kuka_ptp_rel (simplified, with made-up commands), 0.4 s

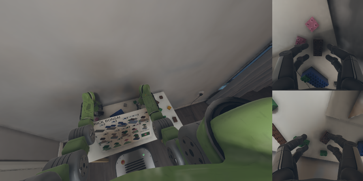R joints 1 -1 34 55 147 106 39, 506 -206 67, 0 1 -100, -27 96 1, 57, tips 19 -36 147, 18 36 147, -18 36 147, -18 -36 147. L joints 1 21 16 42 151 96 -52, 569 204 48, 0 0 -100, 93 -38 0, 49, tips 18 32 147, 18 -33 147, -18 -33 147, -18 32 147. Torso joints 830. Base. Camera 104 -21 907, 57 -17 -81, -29 -96 0

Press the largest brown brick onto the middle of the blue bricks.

R: PTP_REL {A1 0.01, A2 -0.10, A3 0.06, A4 0.09, A5 -0.01, A6 0.04, A7 -0.02}
R: GRIP(57.0)
L: PTP_REL {A1 0.00, A2 3.75, A3 -4.54, A4 -3.93, A5 2.53, A6 -6.18, A7 2.53}
L: GRIP(33.5)
L: SET_thumb({thumb_x 0.0, thumb_y -8.8, thumb_z 0.1})
L: SET_index({index_x 0.0, index_y 6.8, index_z 0.1})
L: SET_middle({middle_x 0.0, middle_y 6.8, middle_z 0.1})
L: SET_ring({ring_x 0.0, ring_y -6.8, ring_z 0.1})
